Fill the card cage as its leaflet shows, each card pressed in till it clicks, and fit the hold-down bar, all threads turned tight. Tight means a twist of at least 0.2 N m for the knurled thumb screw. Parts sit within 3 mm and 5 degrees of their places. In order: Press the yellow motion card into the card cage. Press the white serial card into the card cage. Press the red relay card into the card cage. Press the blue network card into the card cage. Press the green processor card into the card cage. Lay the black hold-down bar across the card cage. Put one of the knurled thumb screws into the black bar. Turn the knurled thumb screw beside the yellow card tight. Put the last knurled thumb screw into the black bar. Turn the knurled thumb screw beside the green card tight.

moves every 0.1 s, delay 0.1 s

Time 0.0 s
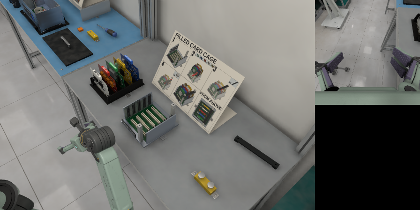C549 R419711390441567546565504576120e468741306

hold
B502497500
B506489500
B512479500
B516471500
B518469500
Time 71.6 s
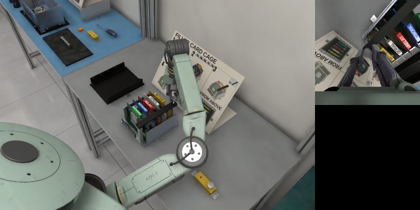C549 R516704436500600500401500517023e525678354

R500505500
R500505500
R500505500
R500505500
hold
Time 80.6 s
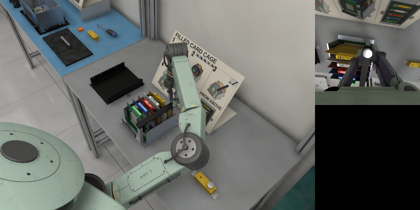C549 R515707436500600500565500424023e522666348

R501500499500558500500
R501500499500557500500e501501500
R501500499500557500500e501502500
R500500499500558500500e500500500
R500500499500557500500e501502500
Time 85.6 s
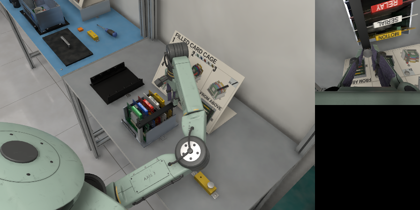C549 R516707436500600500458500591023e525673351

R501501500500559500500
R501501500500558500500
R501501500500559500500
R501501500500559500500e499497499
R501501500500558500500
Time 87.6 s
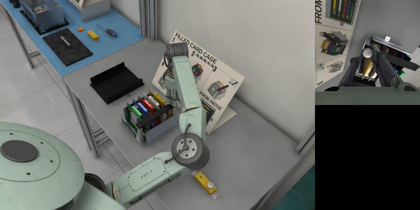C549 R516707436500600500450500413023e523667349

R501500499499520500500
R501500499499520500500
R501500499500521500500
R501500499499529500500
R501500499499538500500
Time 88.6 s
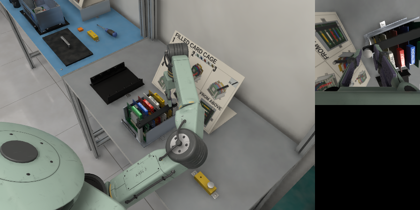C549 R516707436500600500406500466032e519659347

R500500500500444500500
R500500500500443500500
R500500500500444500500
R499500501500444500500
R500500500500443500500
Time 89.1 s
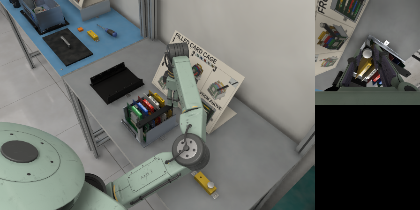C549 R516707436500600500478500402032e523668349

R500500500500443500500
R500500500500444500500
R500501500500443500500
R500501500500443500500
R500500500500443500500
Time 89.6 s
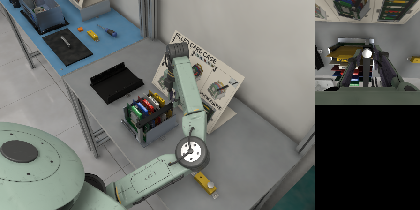C549 R516708436500600500573500431032e525674351

R500500500500444500500
R500500500500444500500e501503500
R500500500500443500500e499495497
R500500500500443500500e498492497
R500500500500444500500
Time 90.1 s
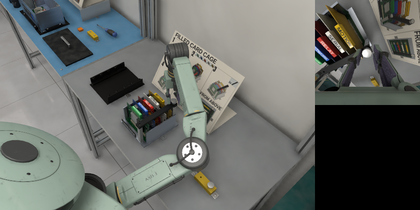C549 R516708436500600500596500526032e526676352

R500500500500443500500
R500500500500444500500e500499498
R500500500500443500500
R500499500500444500500e500500500
R500500500500444500500e499497499
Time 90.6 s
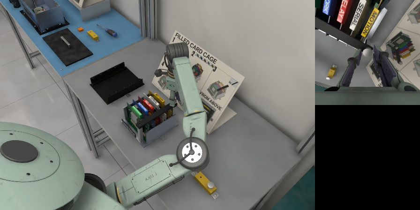C549 R516707436500600500527500596032e526676352

R500500500500444500500
R500500500500443500500
R500501500500444500500e500499500
R500501500500451500468e499494497
R500500500500472500500
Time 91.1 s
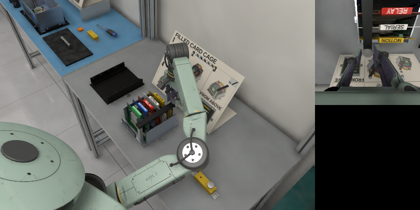C549 R516708436500600500432500574032e526677352

R500500500500489500500
hold
hold
hold
hold
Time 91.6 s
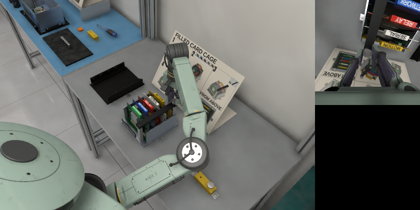C549 R516708436500600500421500561023e526676351

R501500499500523500500
R501500499499547500500
R501500499499557500500
R501500500500558500500
R501500500500558500500
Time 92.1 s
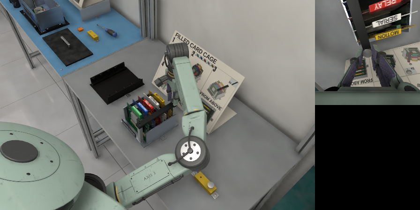C549 R516708436500600500472500596023e525673351

R501500500500558500500e494484495
R501500500500560500500
R501500500499558500500e496492498
R501500500499558500500e499498500
R501500500499559500500e499498500
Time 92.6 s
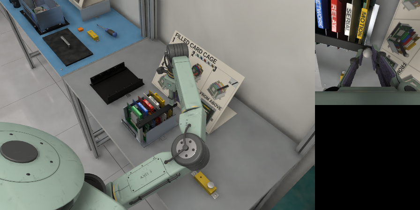C549 R516708436500600500569500573023e523667348

R501500500499558500500e500501501
R501500500499559500500
R501500500499559500500e500502501
R502500500500560500500
R502500500500559500500e501501501
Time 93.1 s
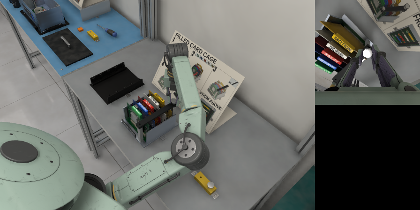C549 R515708436500600500597500477023e522666348

R502500500500558500500e501502501
R502500500500558500500e500500500
R502500500500560500500e500500501
R502500500500559500500
R502500500499559500500e501502501
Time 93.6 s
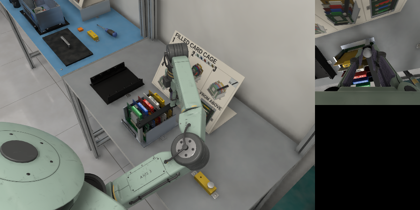C549 R515708436500600500529500404023e522666348

R502500499499558500500e501502501
R502500499499558500500e501502501
R502500499499559499500e499500500
R502500499499556499500
R501500499499550500500
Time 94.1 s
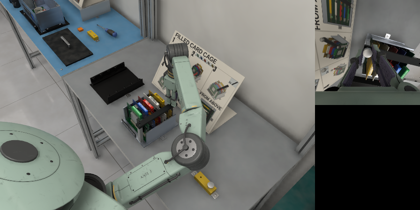C549 R515708437500600500433500426023e523667348

R501500499499544500500
R502500499499536500510e488478497
R502500499499519500509
R502500499499503500500
R501500500500479500500e506511503
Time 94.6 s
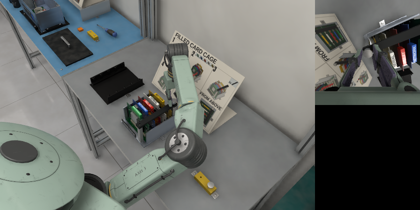C549 R516708436500600500403500475028e519659347

R500500501500457500500
R500500501500447500500
R500500500500444500500
R500500500500444500500
R500500500500443500500
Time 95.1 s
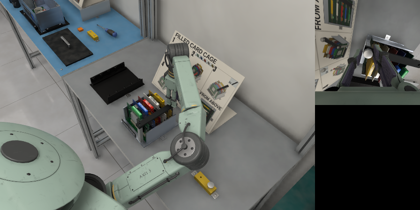C549 R516708436500600500452500413032e522665348

R500500500500444500500
R500500500500444500500
R500500500500443500500
R500500500500443500500
R500500500500444500500
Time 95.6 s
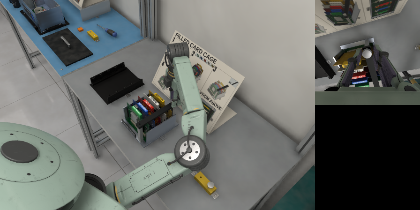C549 R516708436500600500541500409032e524672350

R499500500500443500500
R500501500500445500500
R500501500500445501500e501504501
R500500500500444500500
R500499500500443500500e499495498
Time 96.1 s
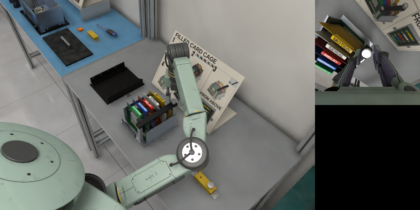C549 R516708436500600500599500487032e526677352

R500500500500444500500
R501500500500444500500
R500501500500444500500e499497498
R500500500500444501500
R500499499500444500500
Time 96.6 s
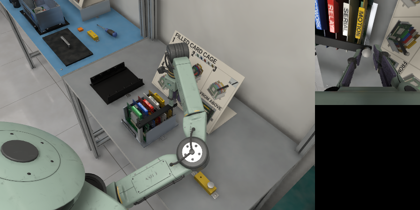C549 R516708437500600500563500578032e526676352

R500500500500445500500e500500501
R500501501500443500500e499495498
R500499500500446501468
R500500500500464501500
R500501500500482500500
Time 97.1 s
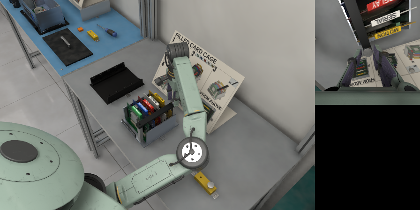C549 R516708436499600499460500592031e526676352

hold
hold
hold
hold
R500500499500522500500
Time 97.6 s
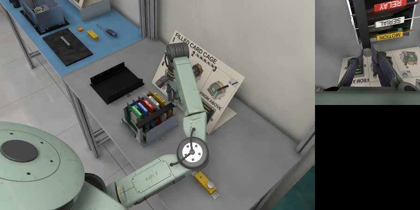C549 R516708437500600500452500588024e526677352

R500500499500544500500
R500500499500554500500
R500500499500554500500
R500500500500554500500
R500500500500554500500
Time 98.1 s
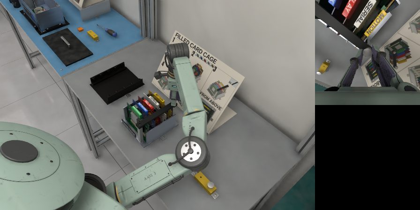C549 R516708436500600500520500598023e525673350

R500500501500554500500
R500500501500553500500e494485497
R501500502500553500500
R501500502499551500500e497496501
R501500502500539500500
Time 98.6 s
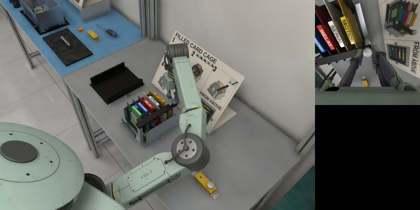C549 R516708436500600500596500530023e523667348

R502500502500526500500
R502500502501520500500e500499500
R502500502501518500500
R502500502501518500500
R502500502501520500500e502504501
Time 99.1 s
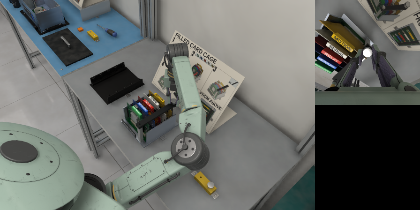C549 R515708436499600499599500484023e522666348

R503500502500532499500e502505502
R503500502500545499500
R503500502500552499500e500500500
R503500502501551499500
R504500501500540499500e499498499
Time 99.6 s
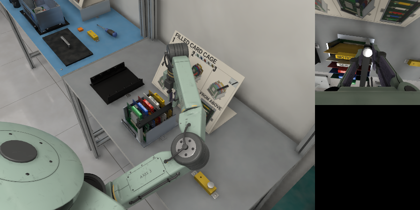C549 R515708436499600499564500423023e522666349

R504500501500526499500e499498499
R504500501500520499500e501503501
R504500501500519498500e503508502
R500500500500500500500e500500500
hold
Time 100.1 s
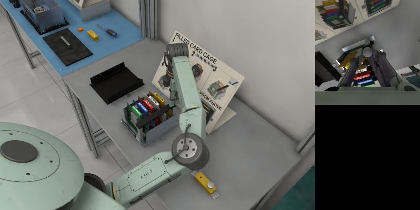C549 R515708436499600499526500404023e523667349

hold
hold
hold
R500500500500501500500
R500500500500510500500
R500500500500521500500e501501500
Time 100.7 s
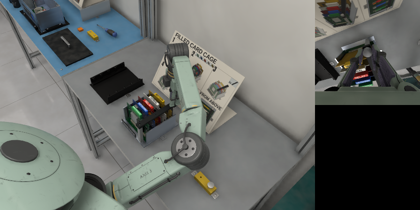C549 R515708436498600499533500406023e522666349

R500500500500527500500e503506501
R500500499499528500500
R500500499499528500500
R499500499499528500500
R499500499499528500500e502504501
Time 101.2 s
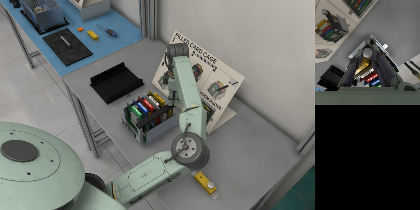C549 R515708436499600500490500401023e522666348

R499500499499526500500
R499500499499517501500
hold
hold
R500500500500500500500
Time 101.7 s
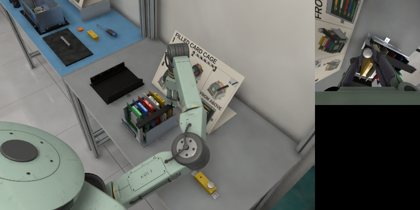C549 R516708436499600500457499410023e523667349

hold
hold
hold
R500500500500500500513
hold
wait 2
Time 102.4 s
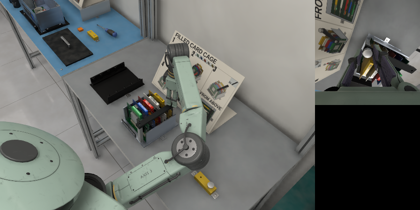C549 R516708436499600500457499410034e523667349

hold
hold
R500487498500501500500
R500476494500499500504
R505474481500488500500
R512480468500475500500
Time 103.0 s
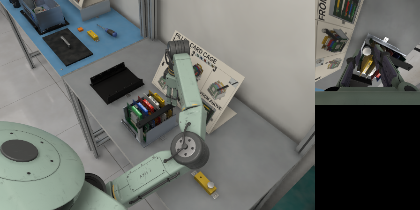C549 R516703435499600500457499410036e522664348

R517489460500466500500
R518498456500461499500
R517506455500460500500
R519510453500460500500
R519514452500462500500e510520455
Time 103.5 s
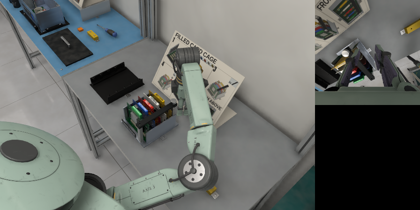C549 R523698415500600500516500401040e527667330

R519517451499463500500e505516452
R519519452499465500500e499510452
R519521452499466500500e495508451
R519522453499465500500e491505451
R519523453500462500500e488505452
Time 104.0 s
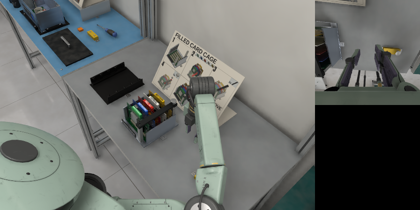C549 R533707390500600500573500431040e529675304

R518522453500461501500e486508454
R518522452499461500500e483507456
R518521455499462500500e484510461
R517520458500464500500e483507466
R513516467500472500500e485505473
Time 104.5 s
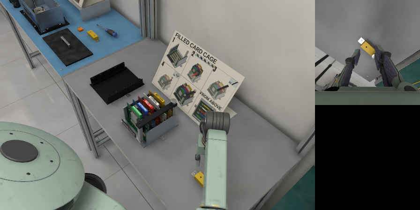C549 R543719365500600500600500494040e521679280

R508510478500482500500e492508484
R504505488499490500500e497507492
R503503494499495500500
hold
hold
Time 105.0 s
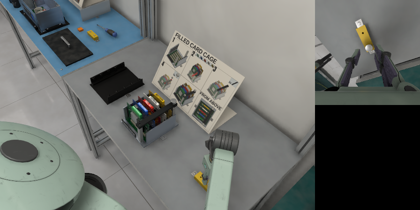C549 R547724354500600500597500526040e517683271

hold
hold
hold
R501508501500500500493
R501516501
R501520501
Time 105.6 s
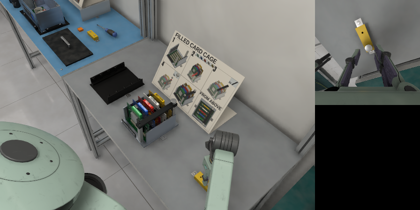C549 R548727354500600500597500526038e517683272

R502518500
R501515500
R500511500
R500507500
hold
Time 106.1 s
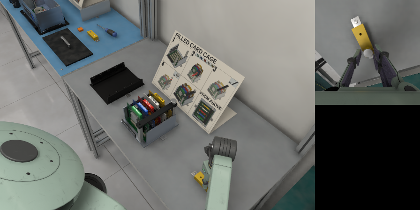C549 R548735354500600500597500526033e518688271

R500500500
R500500500500500500467
hold
R500500500
hold
hold
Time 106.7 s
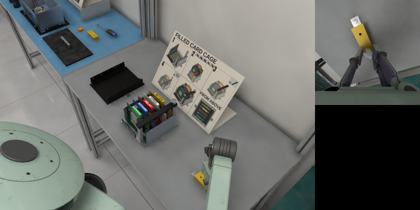C549 R548735354500600500597500526024e518688271

hold
hold
hold
hold
hold
